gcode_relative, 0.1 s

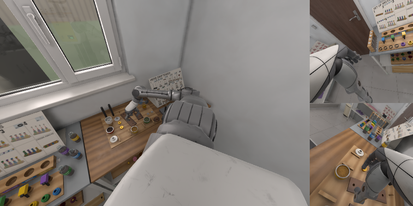R 450 -474 112, -6 2 -100, 51 86 -2, 38, tips 13 14 128, 16 88 129, 7 47 80, -11 43 71. L 452 510 372, 0 0 -100, -100 0 0, 104, tips 9 10 133, 25 -112 135, 6 -113 135, -11 -113 131. Base. Head -66 44. Camera 86 -75 775, 29 -66 -70, -91 -40 0

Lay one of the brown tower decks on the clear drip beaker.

T1 G91 G1 X18.8 Y-5.7 Z-9.1 A0.2 B-0.2 C1.9 S37.5
